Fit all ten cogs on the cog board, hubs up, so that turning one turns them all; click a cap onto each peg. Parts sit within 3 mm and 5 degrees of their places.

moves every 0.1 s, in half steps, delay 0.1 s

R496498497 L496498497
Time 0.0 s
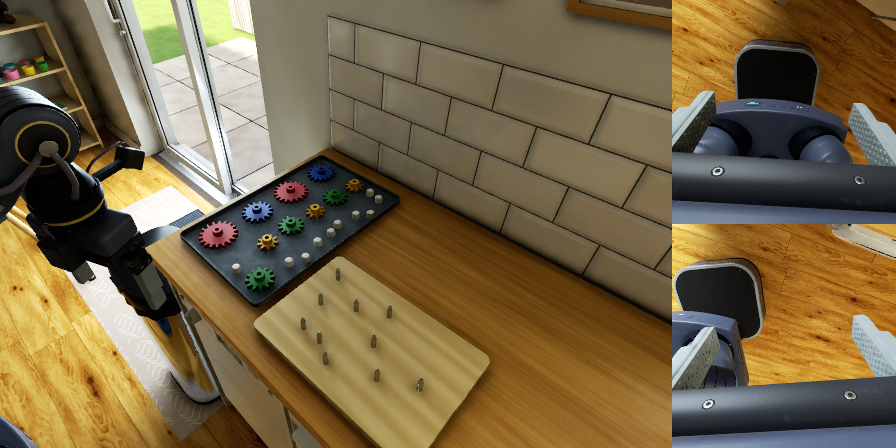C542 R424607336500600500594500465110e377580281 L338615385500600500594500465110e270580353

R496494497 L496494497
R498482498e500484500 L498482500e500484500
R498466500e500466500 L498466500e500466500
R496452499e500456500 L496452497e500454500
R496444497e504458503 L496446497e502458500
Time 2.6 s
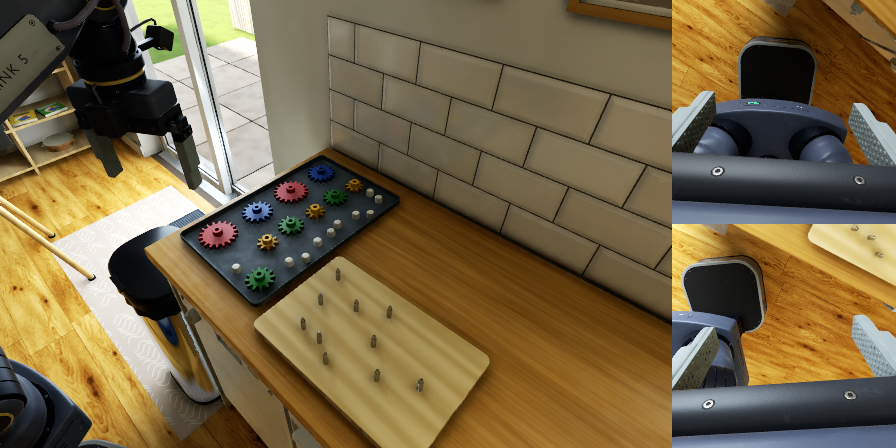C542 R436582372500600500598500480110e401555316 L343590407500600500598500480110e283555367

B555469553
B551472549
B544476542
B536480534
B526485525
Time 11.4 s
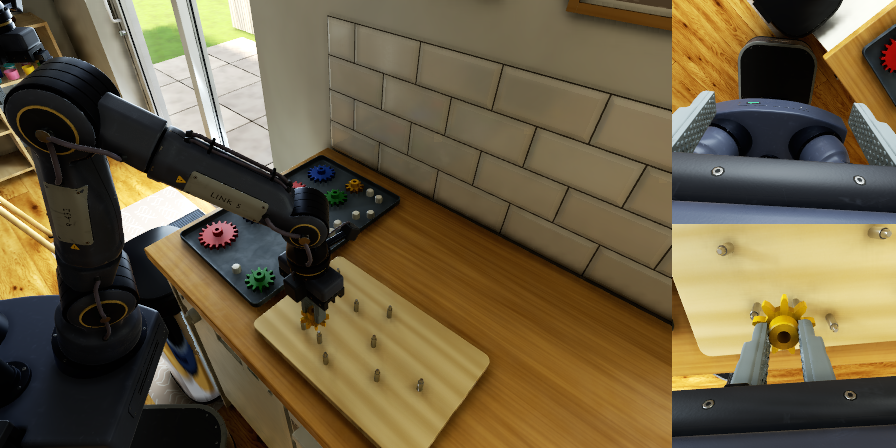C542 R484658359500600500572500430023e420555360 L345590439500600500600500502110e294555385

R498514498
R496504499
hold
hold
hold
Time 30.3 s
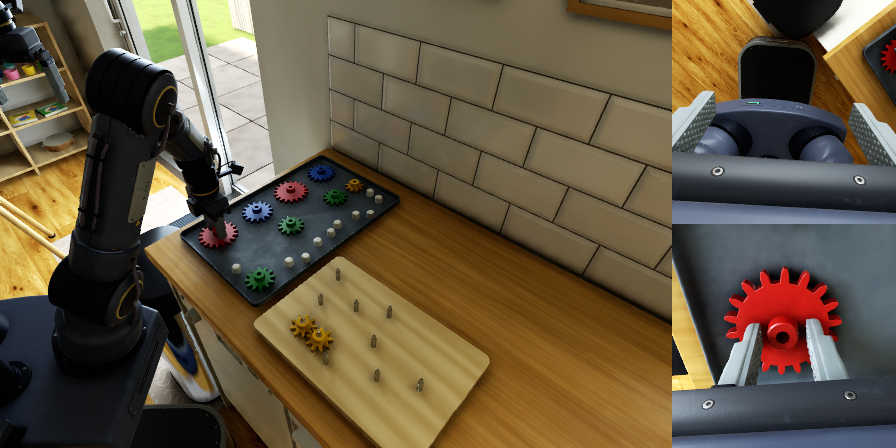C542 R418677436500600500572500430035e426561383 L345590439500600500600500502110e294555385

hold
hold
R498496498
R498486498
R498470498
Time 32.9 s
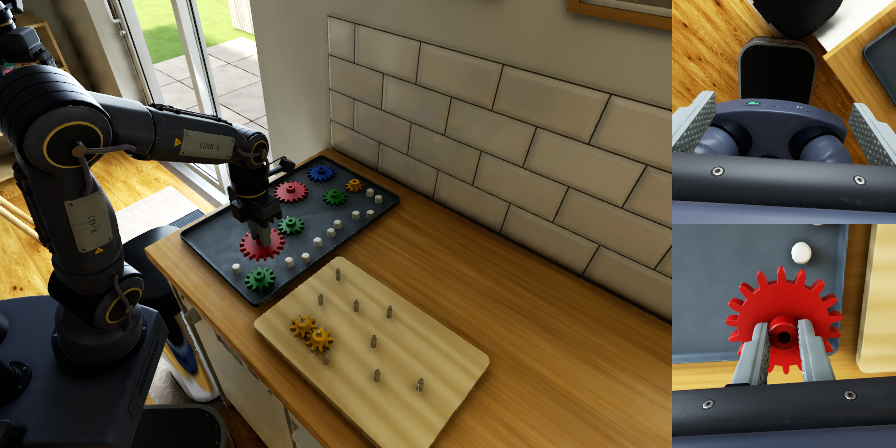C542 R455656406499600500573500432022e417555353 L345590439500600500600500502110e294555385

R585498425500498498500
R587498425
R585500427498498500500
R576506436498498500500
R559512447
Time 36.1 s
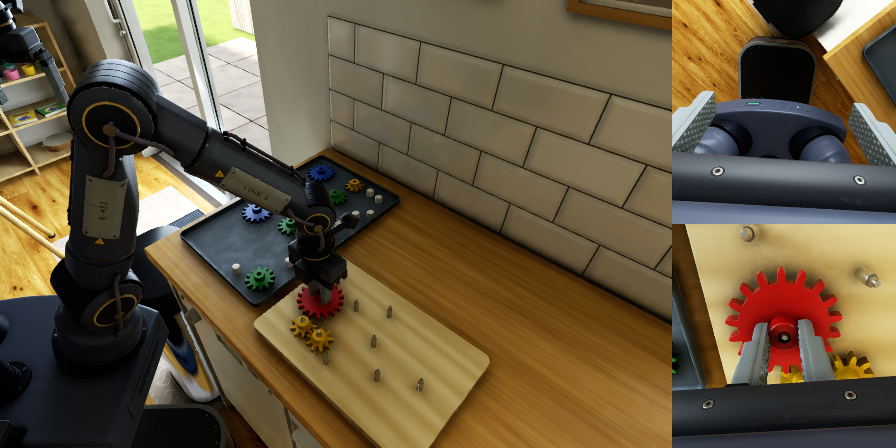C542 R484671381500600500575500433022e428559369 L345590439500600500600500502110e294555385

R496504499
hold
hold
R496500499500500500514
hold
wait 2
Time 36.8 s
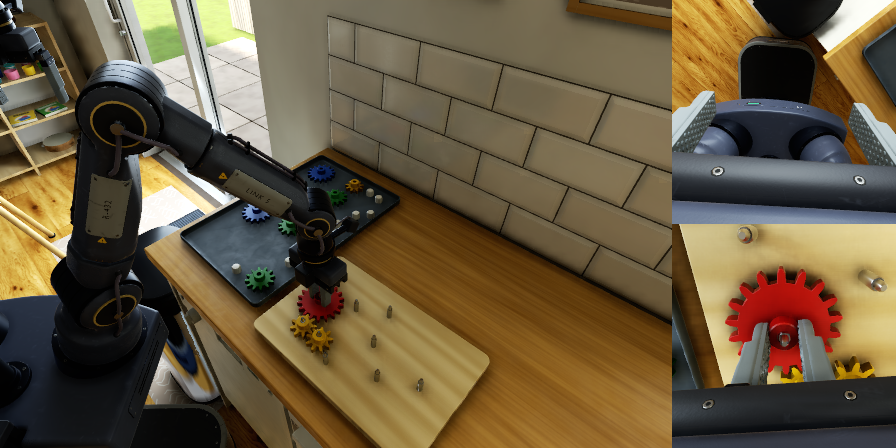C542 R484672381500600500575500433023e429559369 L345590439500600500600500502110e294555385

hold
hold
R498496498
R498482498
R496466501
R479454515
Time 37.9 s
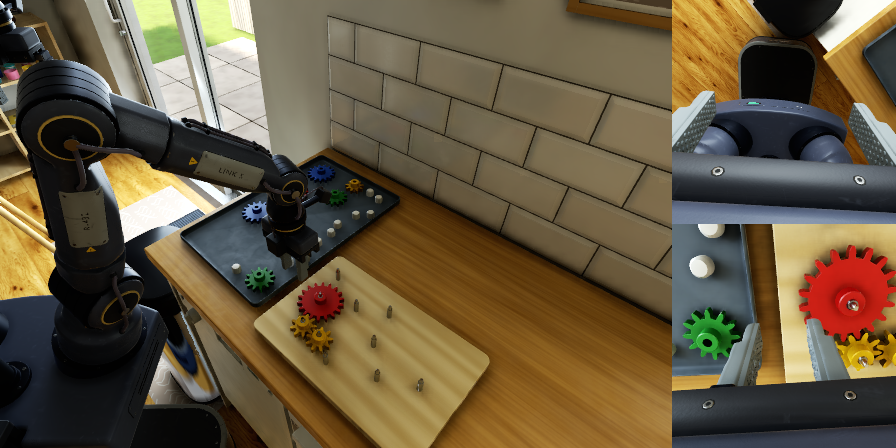C542 R469662393500600500574500433036e419555357 L345590439500600500600500502110e294555385

R407518537500504500500
R425526526
R449532514
R473530506500502502500
R489518502
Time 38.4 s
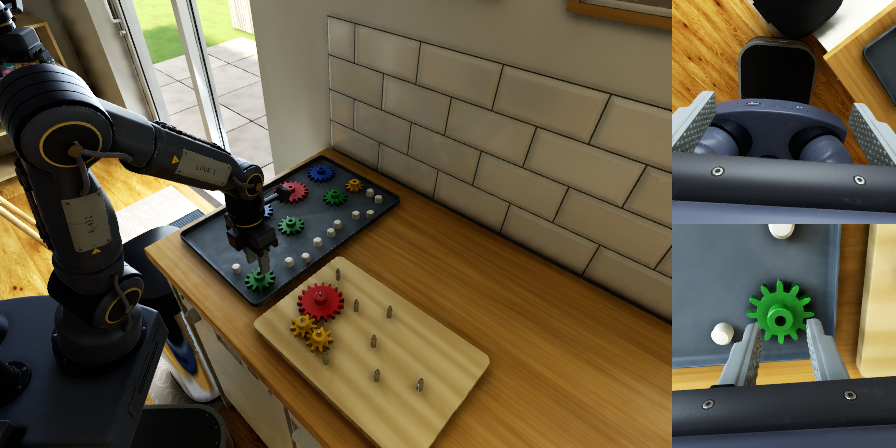C542 R450669400500600499572499431036e418555355 L345590439500600500600500501110e294555385

hold
hold
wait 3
R499498496
hold
hold
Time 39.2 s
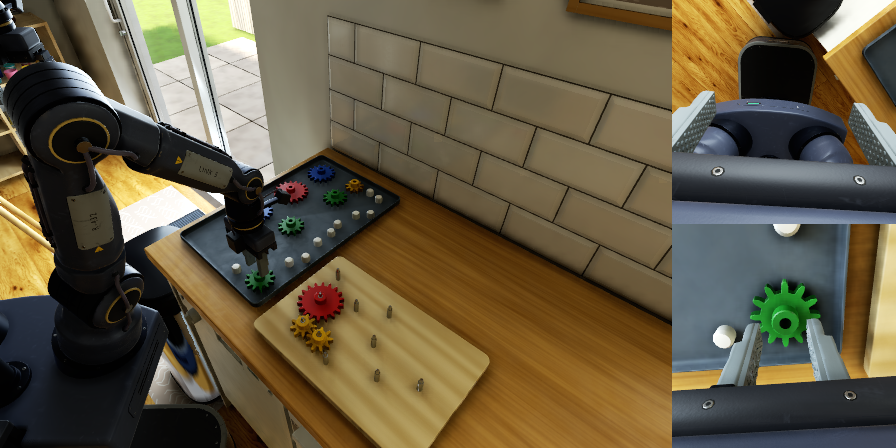C542 R449670400500600499572500430036e419555355 L345590439500600500600500502110e294555385

hold
R498514498
R499528496
R499532496
R498524498
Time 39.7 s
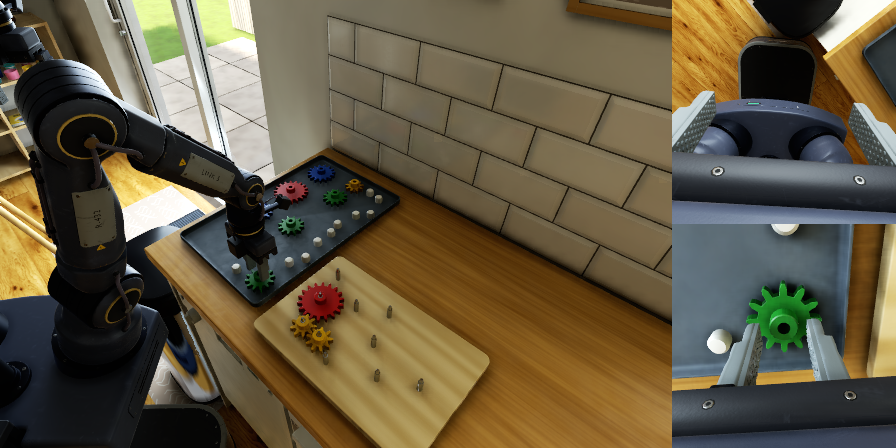C542 R449674400499600499572500430036e420555358 L345590439500600500600500502110e294555385

R498514498
R498506498
hold
hold
R498498498500500500463
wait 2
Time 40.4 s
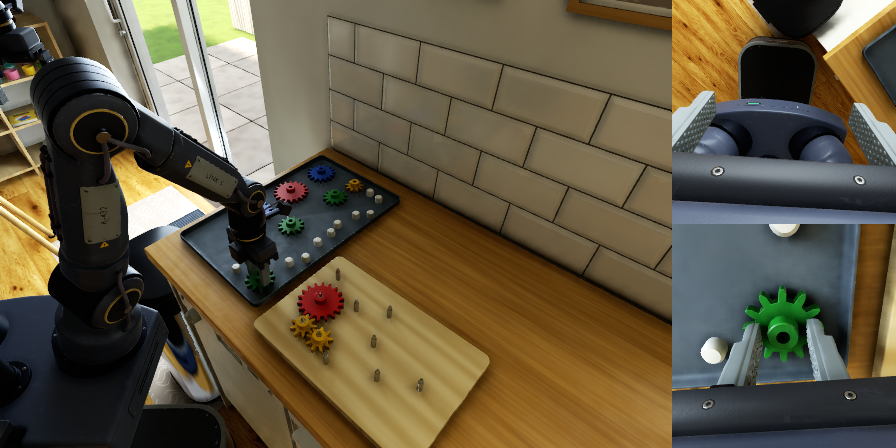C542 R449677400499600499572500430036e422556361 L345590439500600500600500502110e294555385

hold
hold
hold
R498496498
R498486498
R498470498
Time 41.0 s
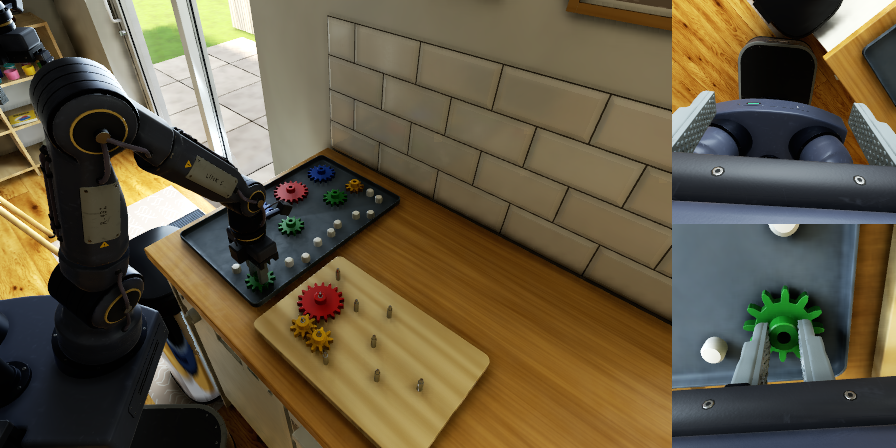C542 R449676400499600499572500430022e421556360 L345590439500600500600500502110e294555385

R503454496
R507444495
R513452492
R514466490
R509482493
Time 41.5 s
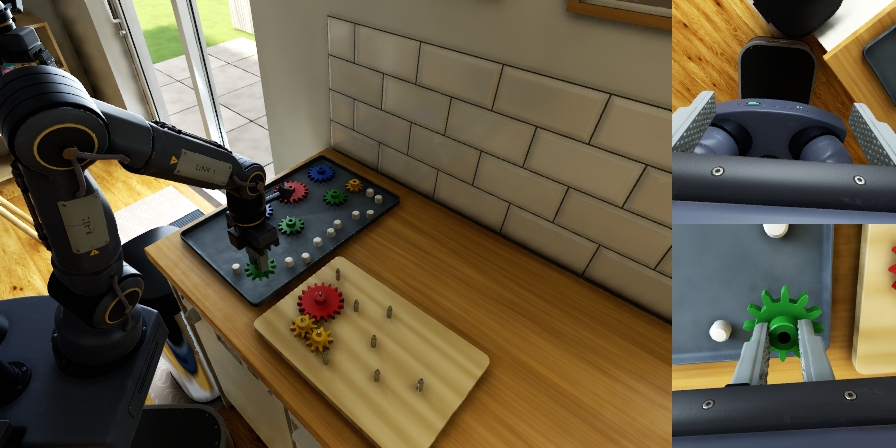C542 R452665399500600500572500430022e417555352 L345590439500600500600500502110e294555385

hold
R500498498
hold
R500496498
R507482493
R520468487e486496489
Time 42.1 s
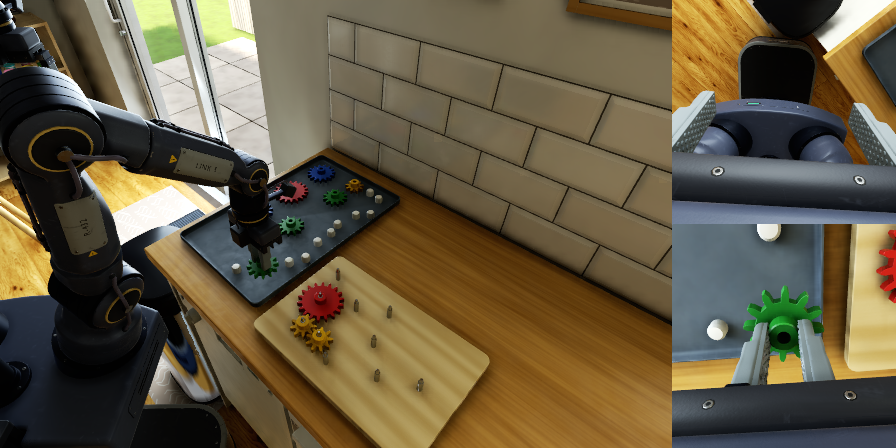C542 R453663398499600499572500430022e416555350 L345590439500600500600500502110e294555385

R544466477502502500500
R568472469500504500500
R586482460500506500500
R595488455500506498500
R599494454500506498500
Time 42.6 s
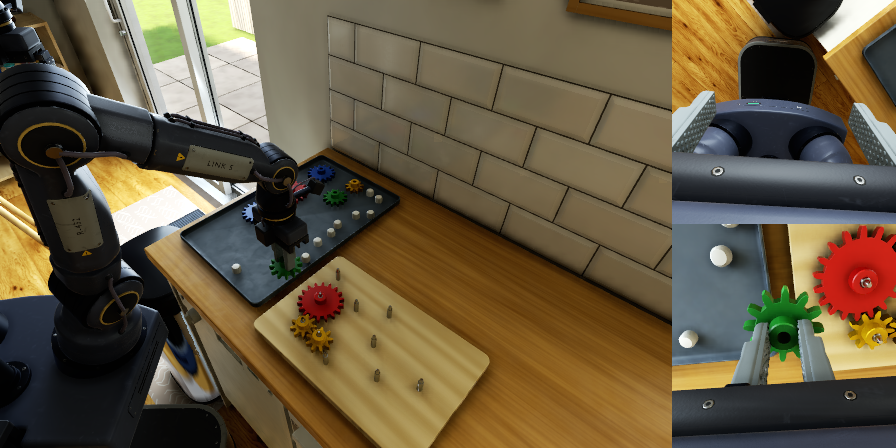C542 R469657391499600500569501428022e416554353 L345590439500600500600500502110e294555385

R597496455
R596498457500504498500
R595500455500506498500
R584506459
R568512467500504498500
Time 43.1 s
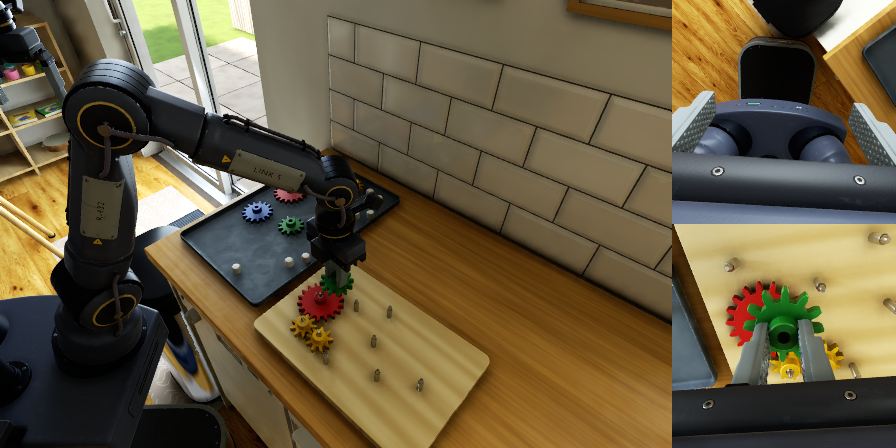C542 R497657379499600500566501425022e430560370 L345590439500600500600500502110e294555385

R538520480
R514522490
R500514498500502500500
hold
hold
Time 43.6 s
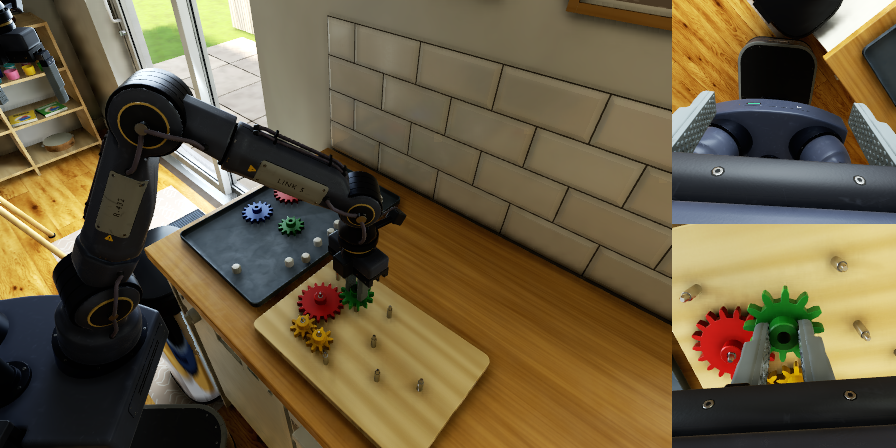C542 R503661377499600500564501424022e435563374 L345590439500600500600500502110e294555385

hold
R496508497498500498500
R496518499
R496520499
R498518500
R498518498
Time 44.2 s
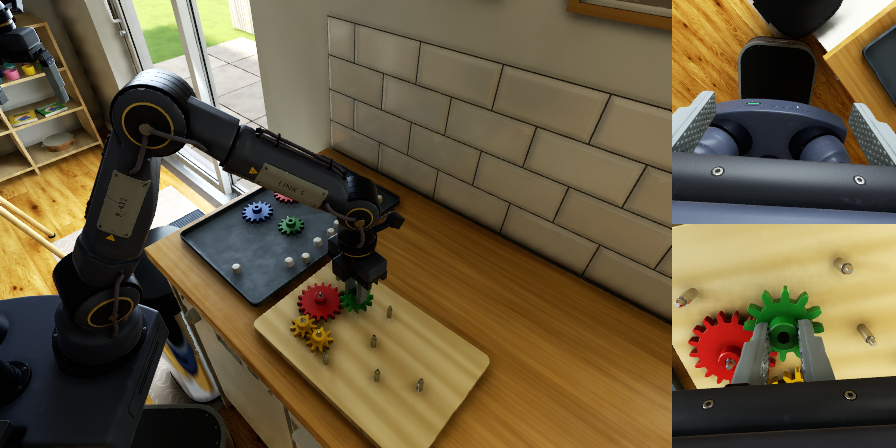C542 R502664377500600499564499424022e436564375 L345590439500600500600500502110e294555385

R498516498
R496508497
R496502497
hold
R498498498
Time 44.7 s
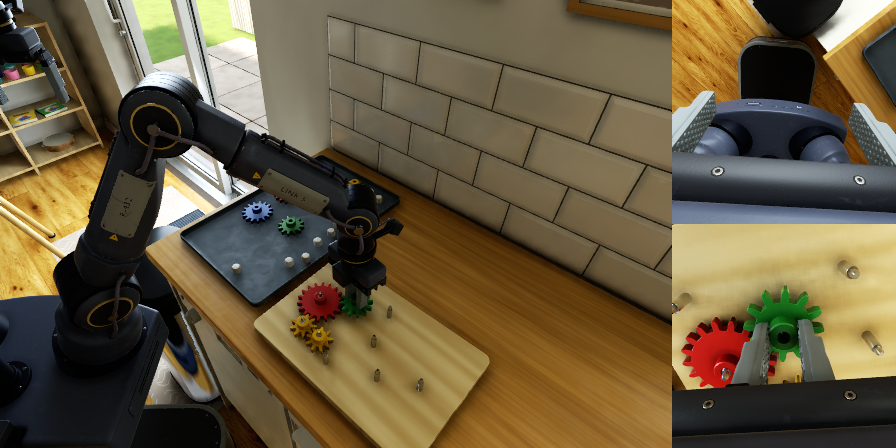C542 R502668377501600500565499424022e437565376 L345590439500600500600500502110e294555385

R498500498
R498506498
R498514498
R498520498
R498520498
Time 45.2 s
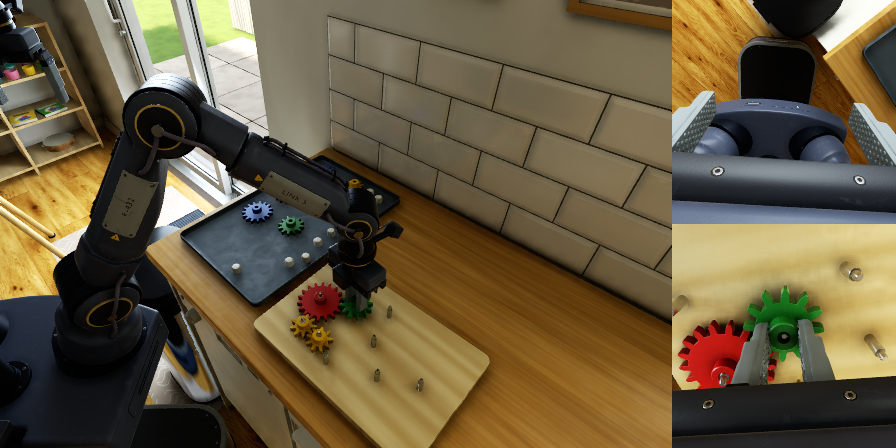C542 R502670377500600500564500424022e438566376 L345590439500600500600500502110e294555385

R496514499
hold
R498500498
hold
R498500498500500500515
R498500498500500500514
hold
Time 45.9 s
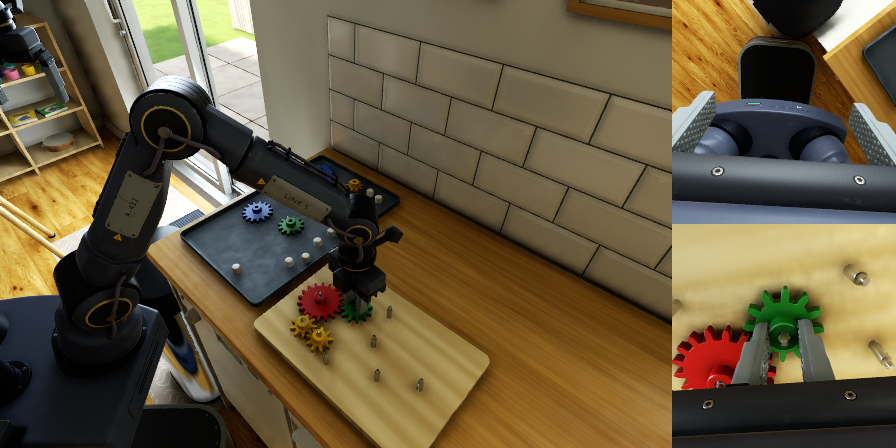C542 R502673377500600500565500424022e440567377 L345590439500600500600500502110e294555385

hold
hold
hold
R498496500
R498484500
R496468501
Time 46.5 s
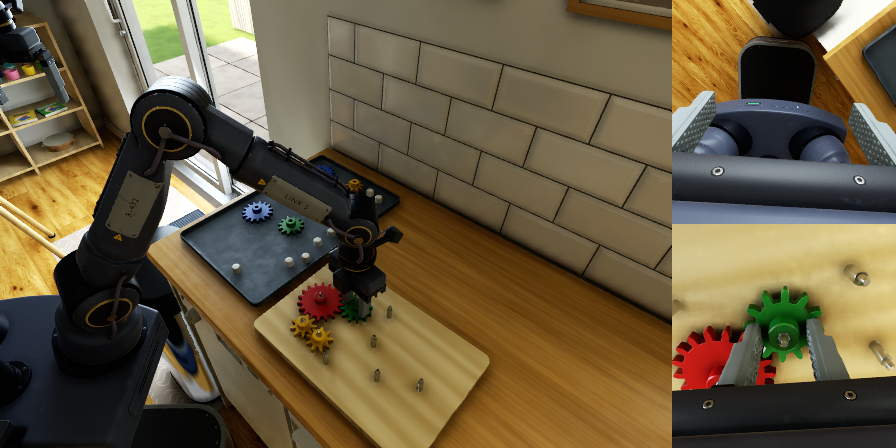C542 R502673377500600500565500424036e439567377 L345590439500600500600500502110e294555385

R489454516
R480450535500498500500
R467462562
R456478582500498500500
R446490592
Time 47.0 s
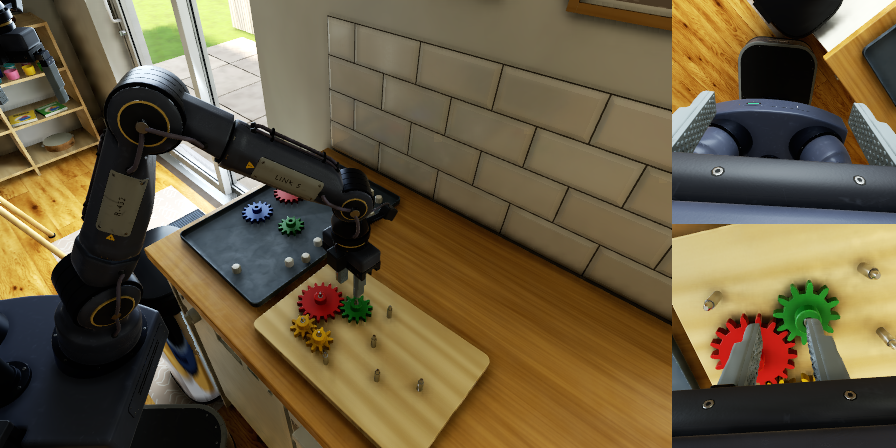C542 R498663387500600500565500424036e432561374 L345590439500600500600500502110e294555385

R444496592500498500500
R443500590500496500500
R443498588
R439498587502496500500
R438498583
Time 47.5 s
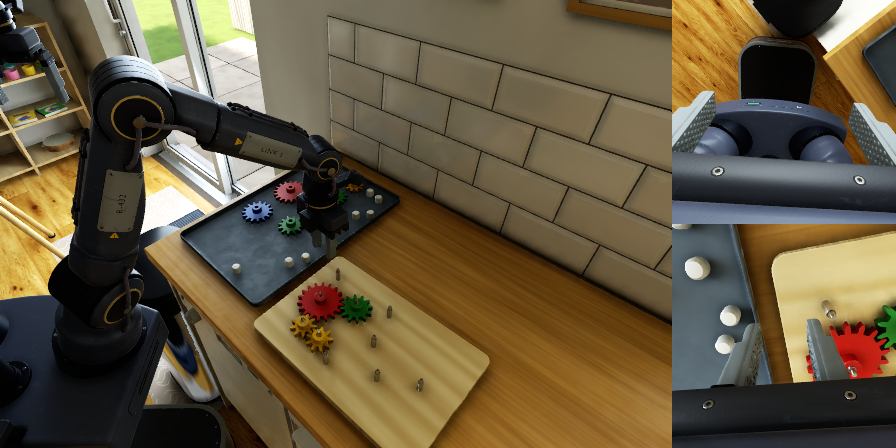C542 R483662411500600499567499426036e428560376 L345590439500600500600500502110e294555385

R434500582502496500500
R432500582
R428498579500496500500
R426498577500496500500
R427498575502496500500
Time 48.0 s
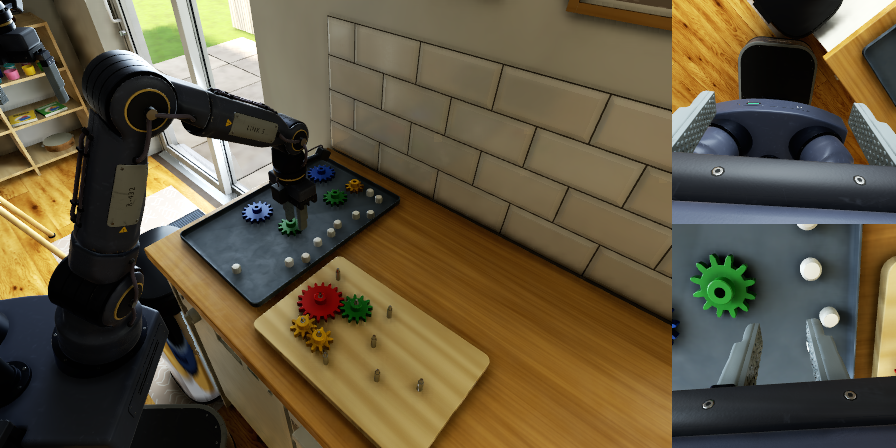C542 R467662431500600499569499428036e426560380 L345590439500600500600500502110e294555385

R425500575502496500500
R421504572
R422508568500498500500
R432518558
R442528545502498500500
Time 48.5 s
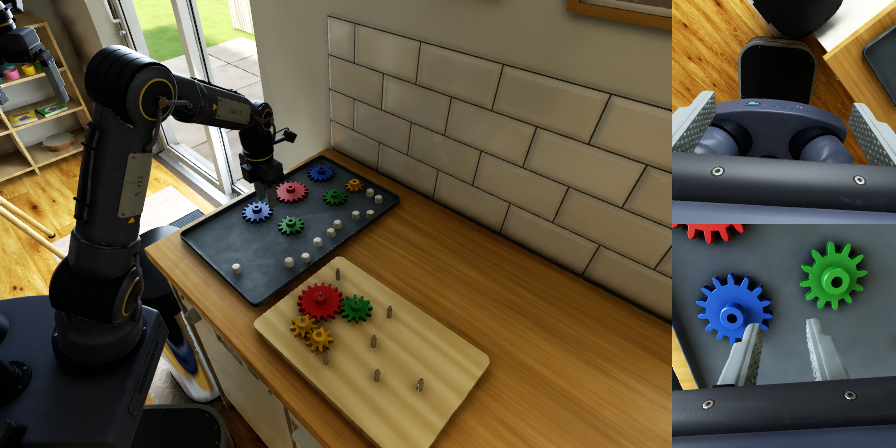C542 R447663451501600499571499430036e423562390 L345590439500600500600500502110e294555385

R463530526502498500500
R480526511
R493514503
hold
R498498498
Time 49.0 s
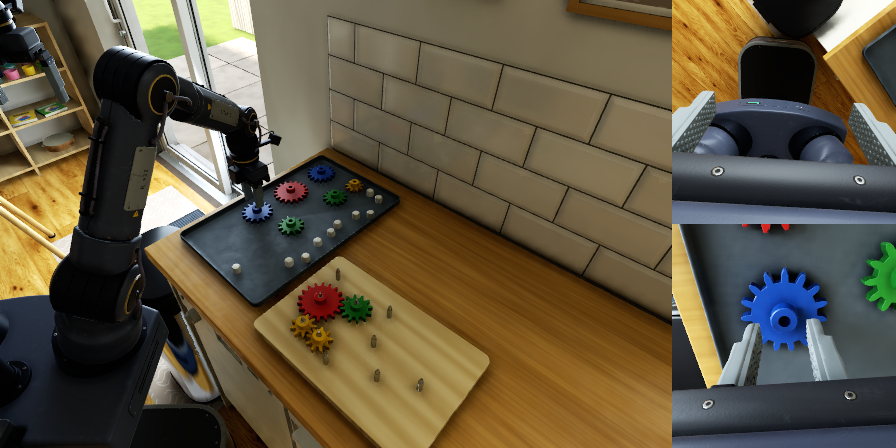C542 R439670458500600500572500430036e421564398 L345590439500600500600500501110e294555385

hold
R498500498
R500512498
R502524498
R500528498
R498524498
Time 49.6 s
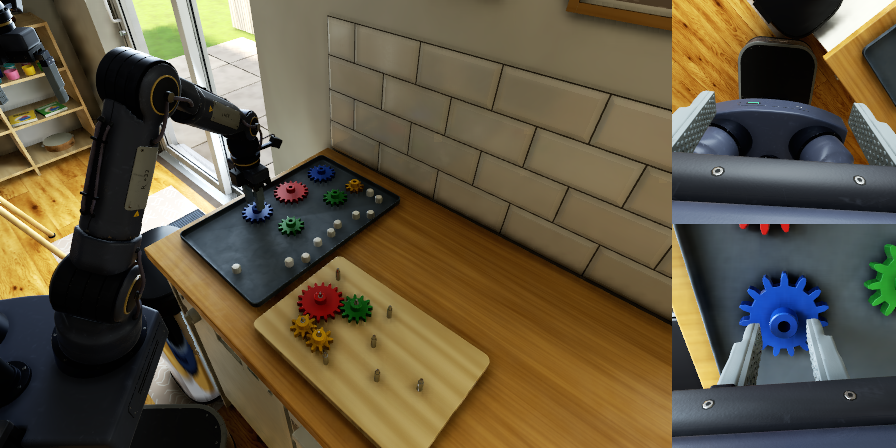C542 R439674458500600500572500430036e421566400 L345590439500600500600500502110e294555385

R498514498
hold
R498500500
R498498500500500500464
R498498498
hold
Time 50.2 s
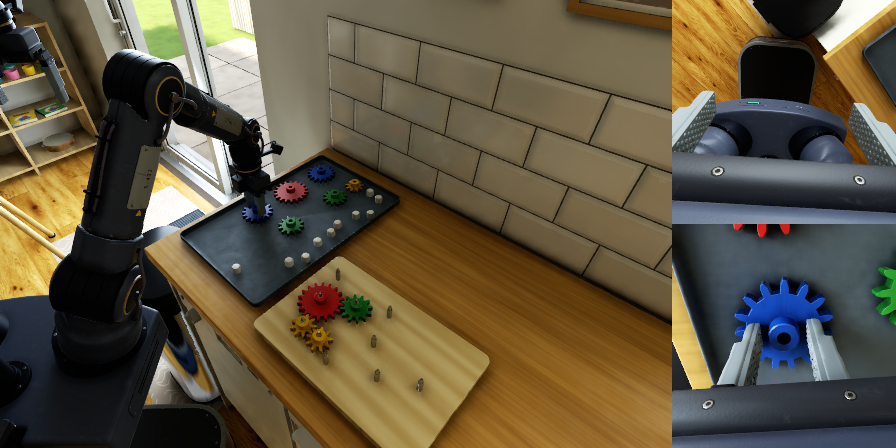C542 R439677458500600500572500430036e421567401 L345590439500600500600500502110e294555385

hold
hold
hold
R498496500
R498484500
R498468498
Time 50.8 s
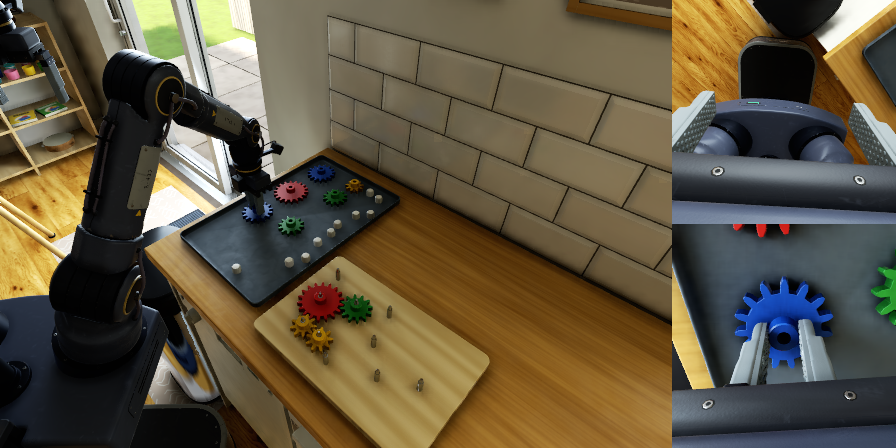C542 R439677458500600500572500430023e421567401 L345590439500600500600500502110e294555385

R501452494
R506444489
R511450486
R511464486
R506480491
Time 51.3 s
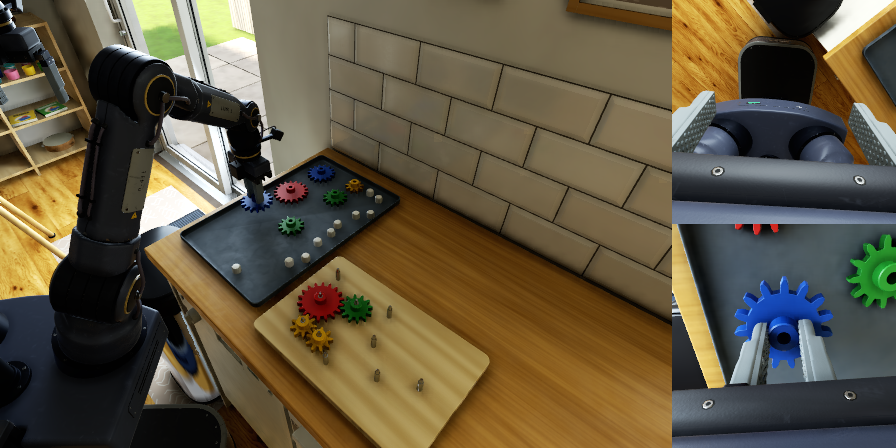C542 R441665456500600500572500430023e421563394 L345590439500600500600500502110e294555385

hold
R498498498
hold
R499496496
R506482489
R516470478
R535466459
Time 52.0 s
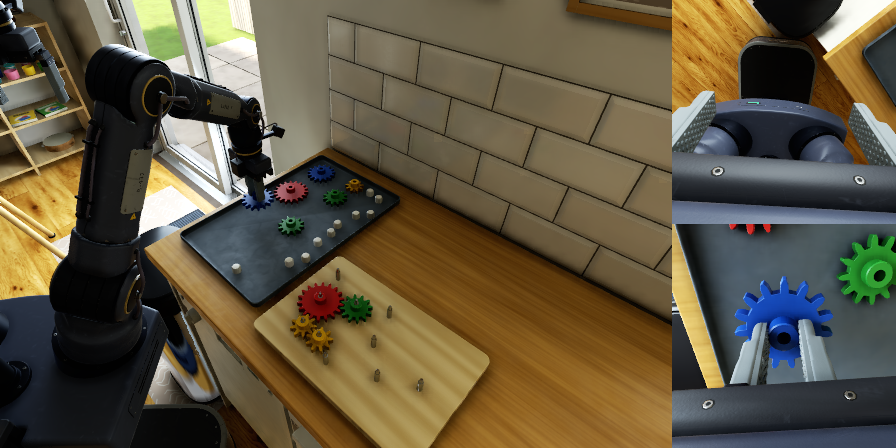C542 R443662454500600500572500430023e421561390 L345590440500600500600500502110e294555385

R552472442500498500500
R565480428
R570488420500498500500
R573494417500498500500
R572496419500498500500
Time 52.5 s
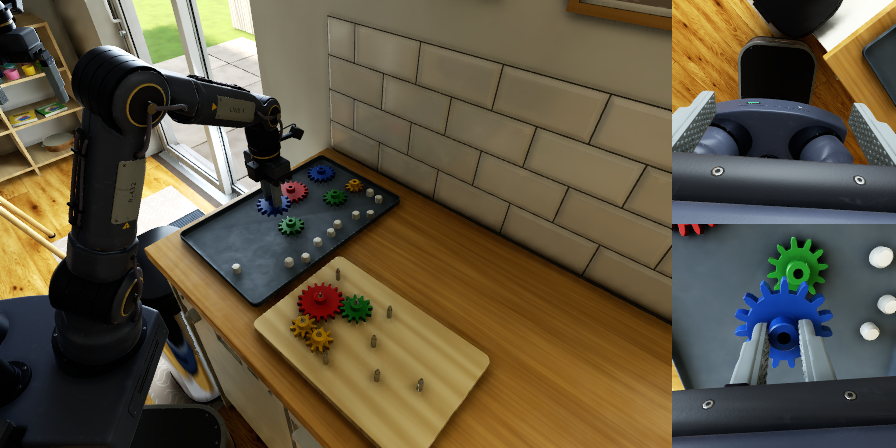C542 R456657440500600500573500431023e424559380 L345590439500600500600500502110e294555385

R573498417498496500500
R573498417
R572498421500498500500
R572496419500498498500
R573496417500496498500
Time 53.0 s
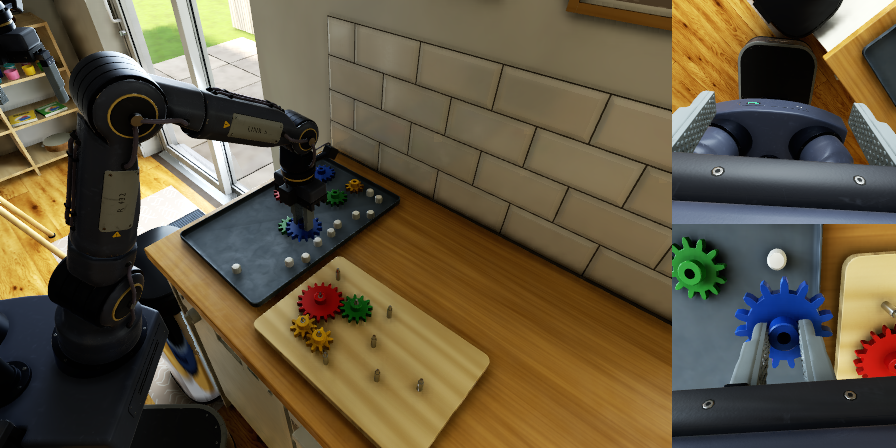C542 R478657417499600500575501433023e426559373 L345590439500600500600500502110e294555385

R572498419
R572498419500498500500
R572498419500496500500
R573498417
R570498418
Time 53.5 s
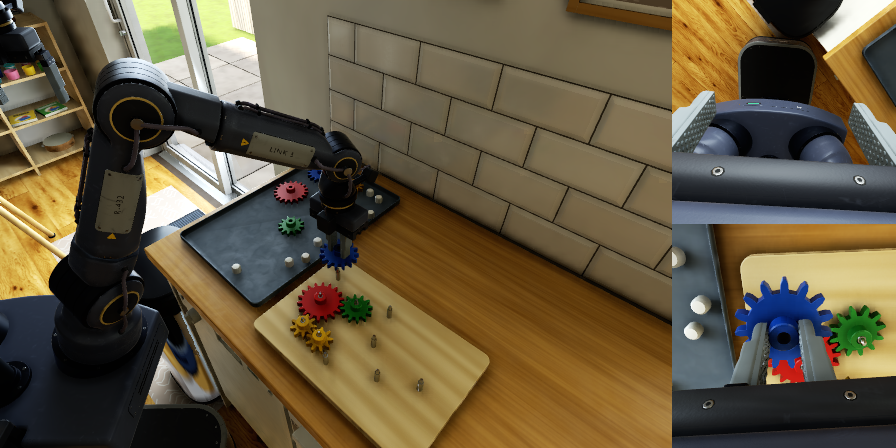C542 R496656398499600500576501435023e431561375 L345590439500600500600500502110e294555385

R570498418498498498500
R570500418
R562506429500498500500
R550512443500498500500
R530518464
